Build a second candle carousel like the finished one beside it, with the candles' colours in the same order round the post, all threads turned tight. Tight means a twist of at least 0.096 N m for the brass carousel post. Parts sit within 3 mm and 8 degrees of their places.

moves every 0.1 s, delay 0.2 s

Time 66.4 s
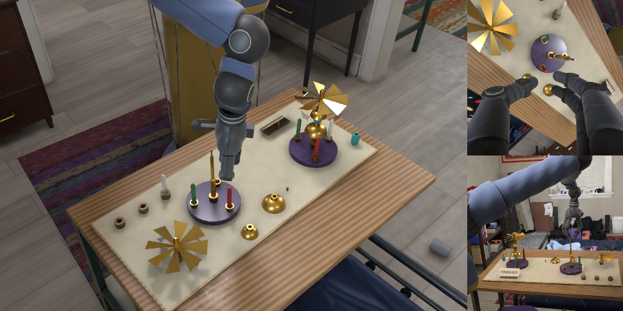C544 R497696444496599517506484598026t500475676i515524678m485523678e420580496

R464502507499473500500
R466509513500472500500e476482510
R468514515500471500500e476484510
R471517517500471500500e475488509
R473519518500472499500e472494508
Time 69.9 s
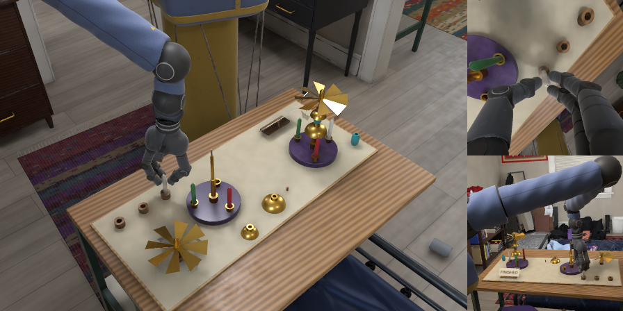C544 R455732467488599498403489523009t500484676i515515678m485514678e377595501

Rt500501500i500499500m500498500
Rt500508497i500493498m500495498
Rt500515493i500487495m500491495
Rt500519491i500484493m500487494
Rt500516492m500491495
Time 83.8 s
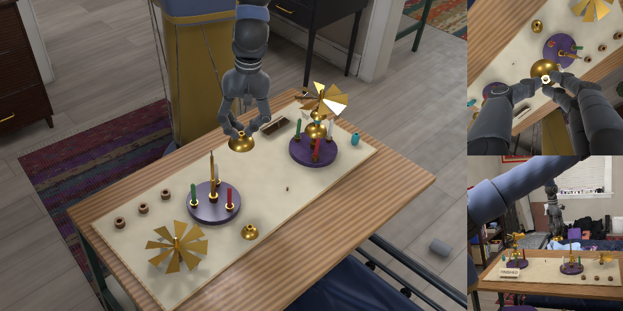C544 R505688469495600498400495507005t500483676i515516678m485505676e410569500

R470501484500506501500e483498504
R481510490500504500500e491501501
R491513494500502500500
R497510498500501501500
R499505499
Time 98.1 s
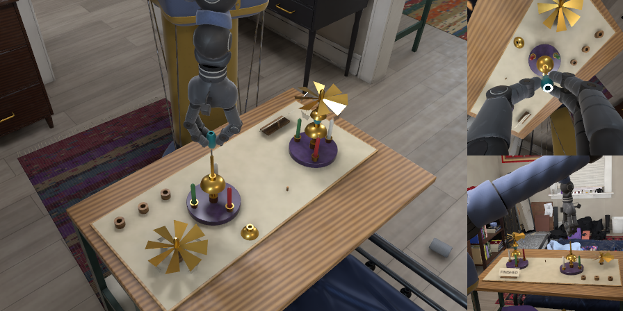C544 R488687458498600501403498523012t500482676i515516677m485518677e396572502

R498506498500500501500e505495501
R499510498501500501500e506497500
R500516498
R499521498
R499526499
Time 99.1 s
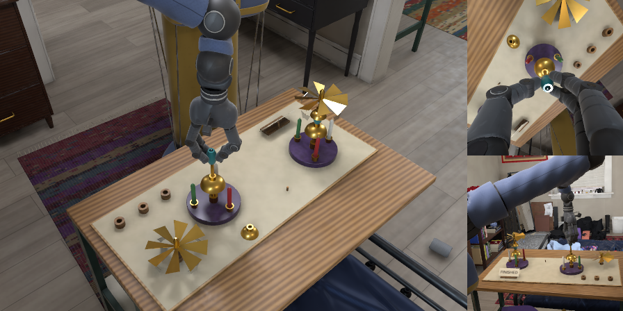C544 R488702458496600502403496523012t500482676i515516677m485518677e399580498

R499516499
R500511499
hold
R499503499
hold
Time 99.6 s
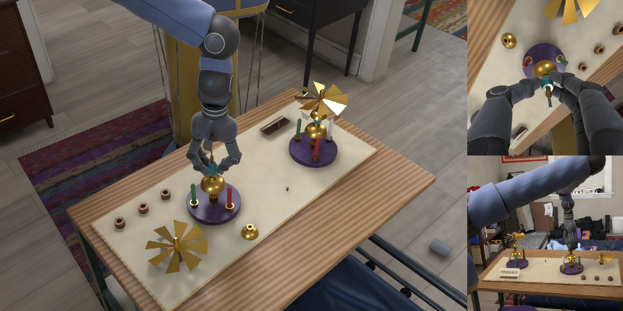C544 R488712458496600501403496523012t500482676i515516677m485518677e400585497

hold
R499503498t500506498i500496499m500494498
Rt500502499i500499499m500498499
Rt500499500i500501500m500501500
R500502499t500498500i500502500m500502500
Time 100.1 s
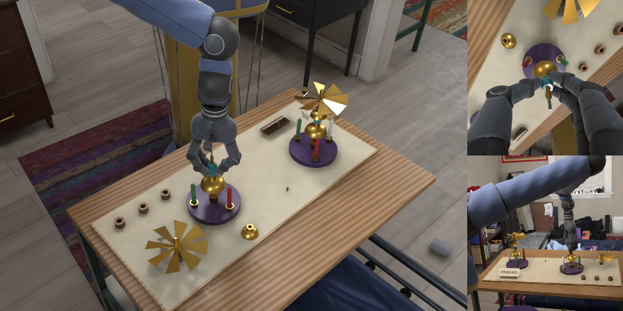C544 R488713458496600501403496523013t500482676i515516677m485518677e400585497

Rt500497500i500503500m500503500
Rt500496500i500505500m500504500
Rt500489500i500511500m500510500
hold
Ri500508500
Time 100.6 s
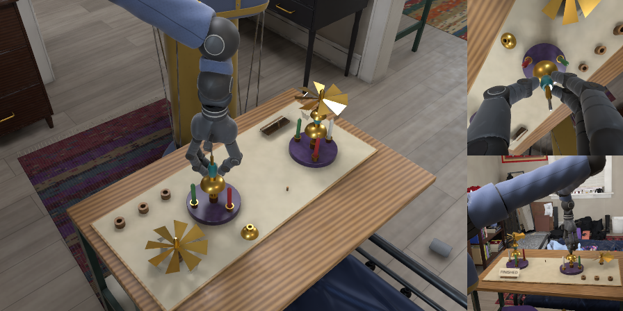C544 R488713458497600501403496523022t500478676i515521677m485522678e400585497

Rt500500501i500501500m500500501
R499495499t500504500i500496500m500496500
R499484499i500496500
R500470498t500505500i500496501m500495500
R500459498t500501500i500501501m500499500
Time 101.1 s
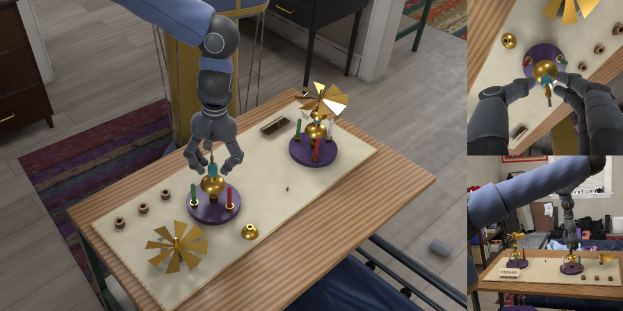C544 R488710458497600501403496523033t500472677i515527677m485527678e400585497

R500457497t500504499i500498499m500497499e499470510
R500464496500498500500t500501500i500499500m500499500
R504476488500496500500t500505499i500496499m500496499
R509489478501493500500t500509497i500493498m500493498
R515506471500489501500t500512496i500490497m500491497
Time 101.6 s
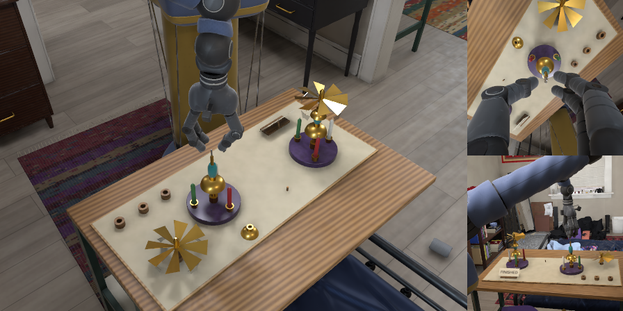C544 R489689457497600500402497521026t500476676i515524678m485523678e398573501

R520521468500485501500t500496501i500501501m500502501
R522532470499482501500t500492503
R520539475499480500500
R519542481499479500500e531514493
R518544485498479500500e528518493
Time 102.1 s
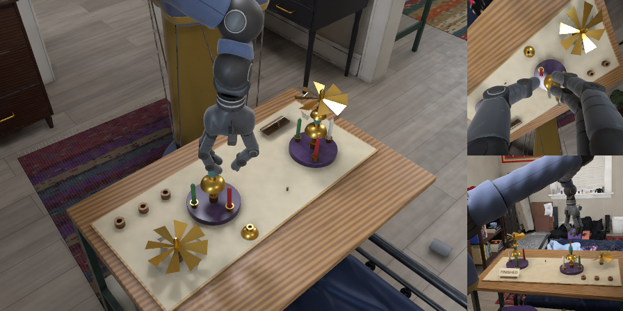C544 R498697442495600500400495495022t500478676i515521678m485521677e413576498

R518547488498480499500e520530491
R516550491499481499500e518534491
R513548493499484500500e514532493
R511545496499488500500e509533494
R506538498499493499500
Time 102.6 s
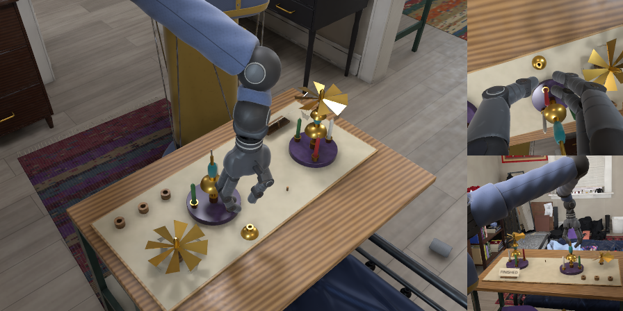C544 R508720435496600498409495459024t500476677i515522678m485522678e427590493

R502527499
R500516499
hold
hold
R500504499t500501500i500499500
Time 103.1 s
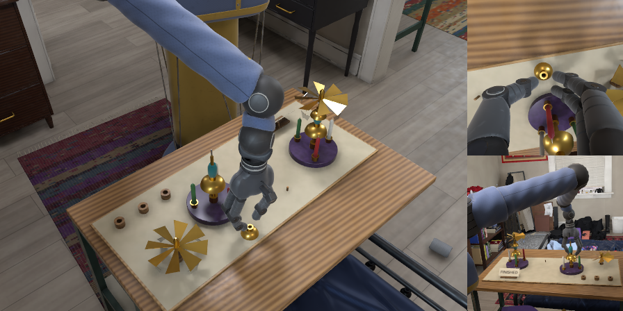C544 R510735435496600496413495451024t500476677i515523678m485522678e431603490

R500510500t500502500m500499500
R500516501t500505498i500497499m500497499
R500518501t500501500i500499500m500499500
R500515500t500503499i500497499m500497499
R500509499t500499500i500501500m500501500
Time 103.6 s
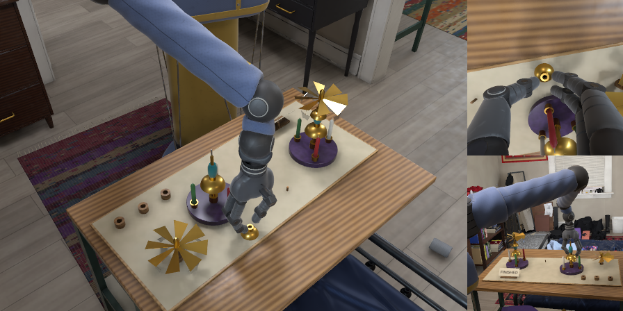C544 R511739435497600496413495451020t500479676i515521678m485521677e431605490

Rt500503500i500498500m500498500
Rt500505498i500496499m500496499
Rt500503501i500497501m500497501
Rt500502501i500497501m500497501
Rt500496502i500502501m500497501
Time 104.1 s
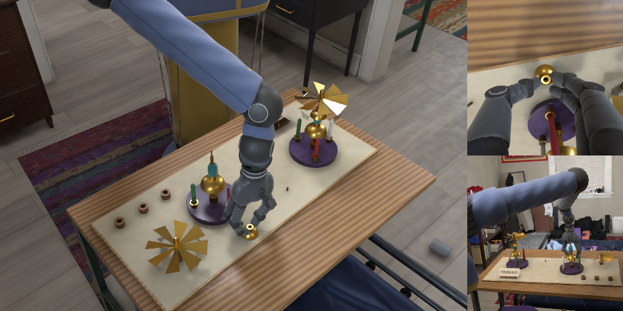C544 R511741435497600496413495451014t500482675i515518677m485518677e432608490

Rm500495500
Rt500497500m500495500
Rm500495500
Rm500495500
Rm500495500
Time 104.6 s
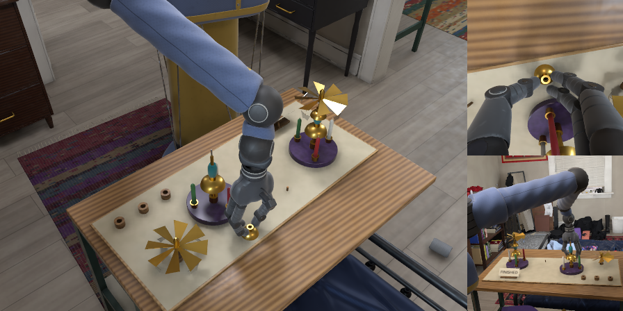C544 R511741435497600496413495451015t500479677i515520678m485513678e432608490

Rt500502499i500498499m500499499
Rt500505499i500495499m500498499
Rt500504500i500495500m500498500
Rt500503501
Rt500499500i500499500m500501500
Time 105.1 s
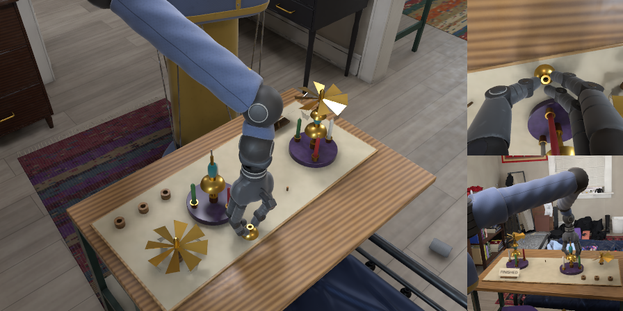C544 R511741435497600496413495451009t500482676i515518678m485508677e432608490

Rt500502498i500497498m500499499
Rt500505497i500495497m500497498
Rt500507497m500496498
Rt500506498i500495498
Ri500494498
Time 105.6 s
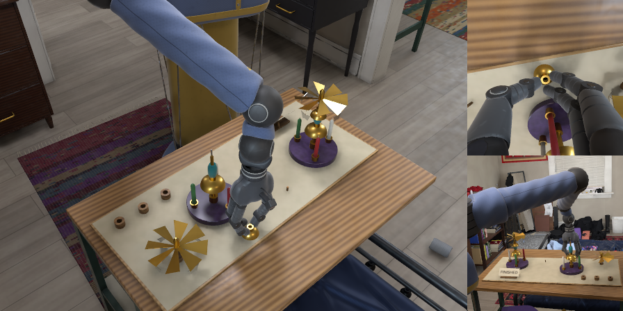C544 R511741435497600496413495451006t500483675i515517678m485506677e432608490

Rt500504499i500493498
hold
hold
Rm500499500
hold
hold
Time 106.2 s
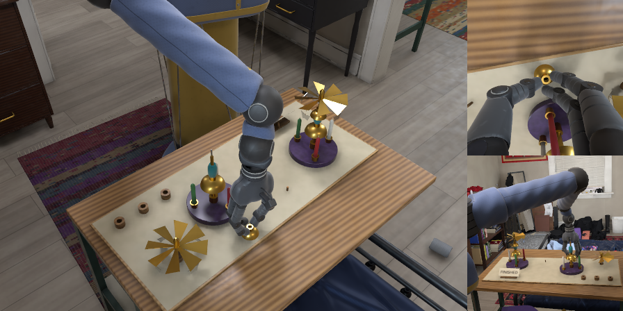C544 R511741435497600496413495451004t500484675i515518678m485503676e432607490

hold
R499493499
R499482499500502500500
R497469500500505500500
R494461502500509500500
R492457503500512500500
R491457505500513500500
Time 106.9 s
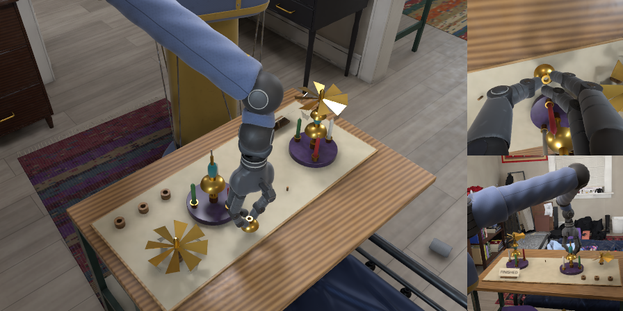C544 R510731436497600496410495456004t500484675i515518678m485503676e429603491

R489457507500515501500
R488459509501517501500
R487461510501517501500i500492497e487471508
R486461512501517501500e490462511
R484462516501517501500e487463512
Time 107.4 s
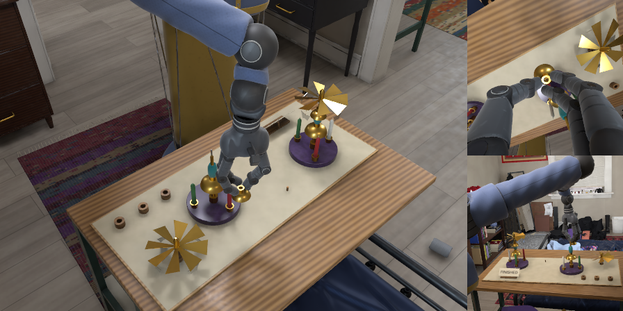C544 R504706440495600496402495483004t500484675i515518678m485503676e419590493

R481465518501516500500e484462514
R478470522501515500500e481464515
R477476525501514501500e477472514
R478489525501511501500e477485510
R482500521501507501500
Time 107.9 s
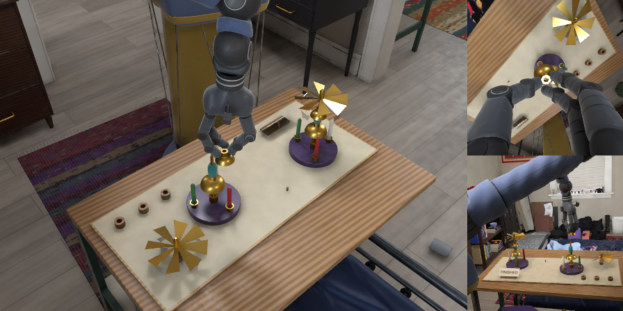C544 R495686451494600497401495513004t500484675i515517678m485503676e408571500

R488509513501504500500
R495513505501502500500
R498511501
hold
hold
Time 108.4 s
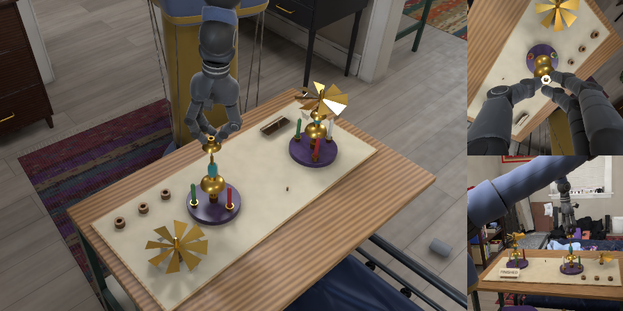C544 R488687460494600499403494523004t500484675i515517678m485503676e399570502

hold
hold
R500505498502501501500
R500509498503501502500
R500515498
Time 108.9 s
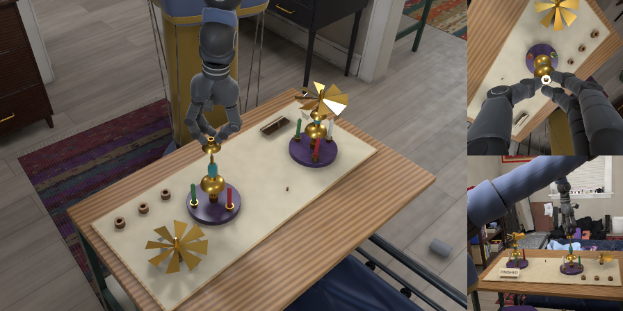C544 R488687460493600499403494523004t500484675i515517678m485503676e399570502

R499520498
R498525499
R499528499
R500526498
R500522499
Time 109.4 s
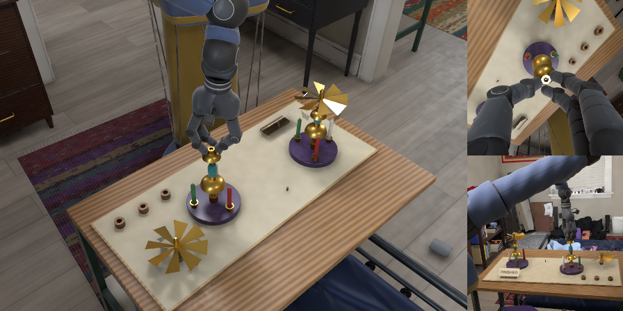C544 R488697460492600502403491523004t500484675i515517678m485503676e401575500

R499516499
R499512499e503498500
Re503497500
hold
hold
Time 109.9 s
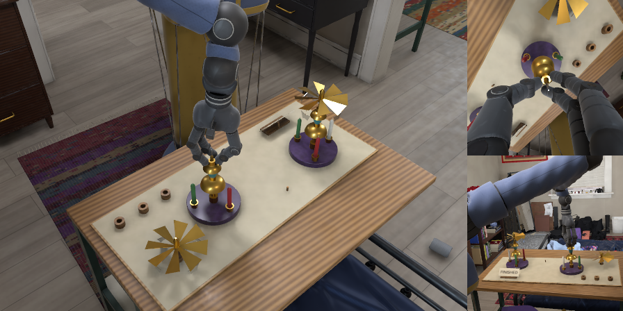C544 R488705460492600501403492523004t500484675i515517678m485503676e403580498

hold
R499503498t500502500i500496499
Rt500501500i500499500
R500503499t500499500i500502500m500502500
Rt500497500i500503500m500503500
Rt500496499i500504499m500505500
Rt500493500i500505500m500511501
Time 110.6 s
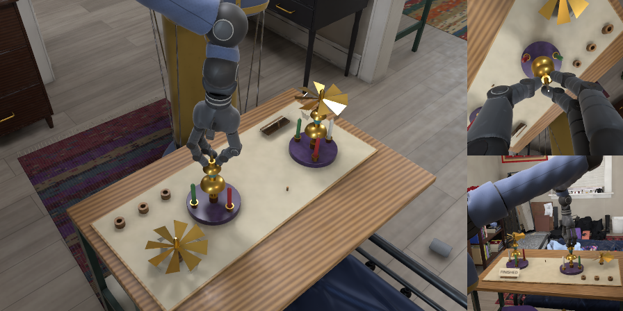C544 R488706460492600501403492523005t500483676i515518678m485503676e403580497

Rt500496501i500502500m500514502
R499500499t500497501i500501500m500514502
R499491499
R499480498t500499500m500505501
R499470498
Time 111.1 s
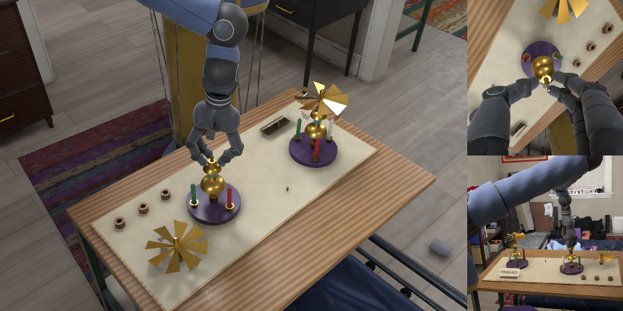C544 R488706460492600501403492523021t500477676i515523678m485518677e403580498

R499466498
R497473493m500501500e502479508
R494485485
R488501474500499501500
R483513464
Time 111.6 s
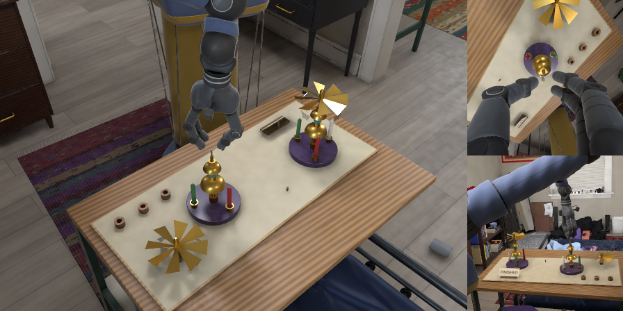C544 R487690459492600501403492523024t500476676i515523678m485522678e401572501

R480522459499499501500
R480526457
R480529457498499501500
R480530458498498502500
R481531459498498501500
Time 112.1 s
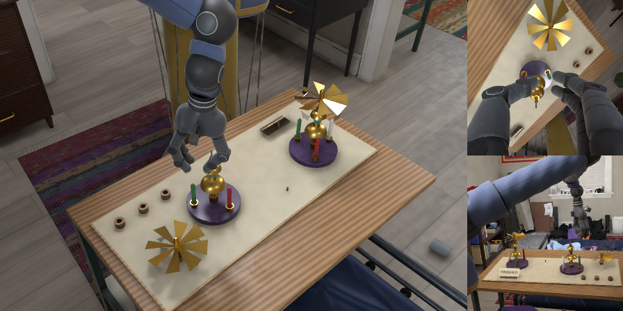C544 R479696441491600501403491522025t500476676i515523678m485523678e403577499

R482533459497499501500e513516493
R484533464e513515494
R488532472498499501500e509517495
R493527484e502518496
R497520493e496517497
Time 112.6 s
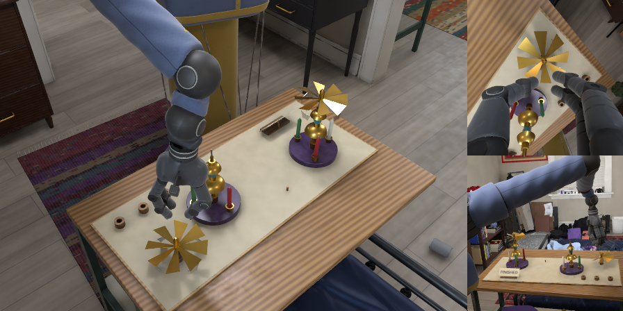C544 R469712419489599498403489520025t500476676i515523678m485523678e410588494

R498512498e494510499
hold
hold
hold
hold
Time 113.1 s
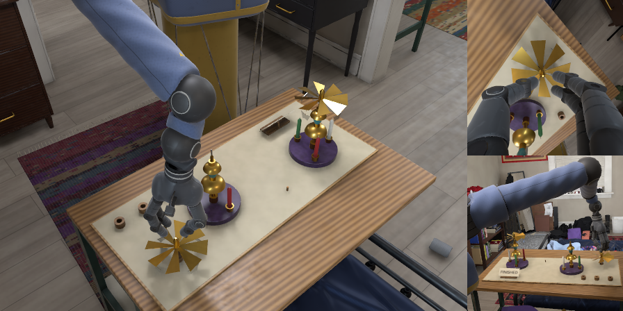C544 R467720415488599497403489520025t500476676i515523678m485523678e410596493

hold
R501509499
R503515499t500503500i500496500m500496500
R502519499t500502500i500498500m500498500
R500519499t500508497i500494498m500493498
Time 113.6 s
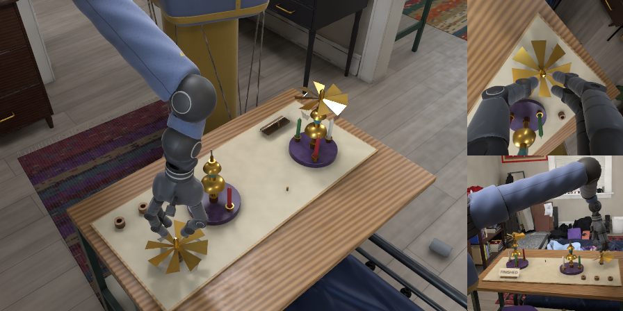C544 R467721415488599497403489520025t500476676i515523678m485523678e410597492

R499517499t500501500i500499500m500499500
R499512499t500507498i500494498m500494498
R500507499t500499502i500500501m500500501
Rt500503499i500498499m500497499
Rt500497501i500503501m500502501
